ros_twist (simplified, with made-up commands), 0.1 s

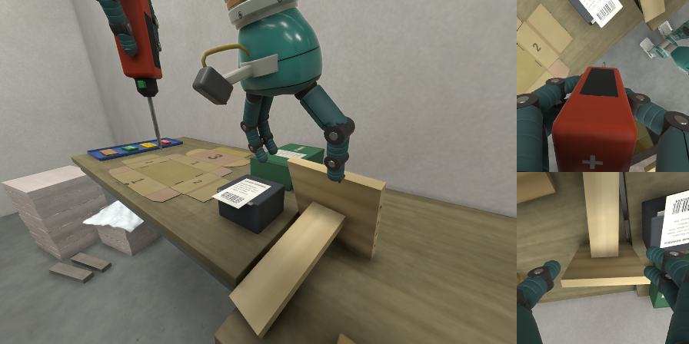R 398 150 995, 36 -9 -93, 22 97 0, 92, tips 0 -55 146, 12 54 147, -12 54 146. L 333 376 1135, 5 0 -100, -71 -70 -4, 35, tips 0 24 144, 12 -28 146, -12 -28 146. Base. Head 36 22. Camera 183 55 1068, 75 54 -38, 59 -81 0

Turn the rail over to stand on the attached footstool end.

right_twist: {linear: {x: 0.011, y: -0.003, z: -0.186}, angular: {x: 0.00, y: 0.00, z: 0.00}}
right_gripper: {position: 0.092}
right_thumb: {thumb_x: 0.000, thumb_y: 0.000, thumb_z: 0.000}
right_index: {index_x: 0.000, index_y: 0.000, index_z: 0.000}
right_middle: {middle_x: 0.000, middle_y: 0.000, middle_z: 0.000}
left_twist: {linear: {x: 0.000, y: 0.000, z: 0.000}, angular: {x: 0.00, y: 0.00, z: 0.00}}
left_gripper: {position: 0.020}
left_thumb: {thumb_x: 0.000, thumb_y: 0.000, thumb_z: 0.000}
left_index: {index_x: 0.000, index_y: 0.000, index_z: 0.000}
left_middle: {middle_x: 0.000, middle_y: 0.000, middle_z: 0.000}
cmd_vel: {linear: {x: 0.000, y: 0.000}, angular: {z: 0.00}}
head: {pan: 0.00, tilt: 0.00}
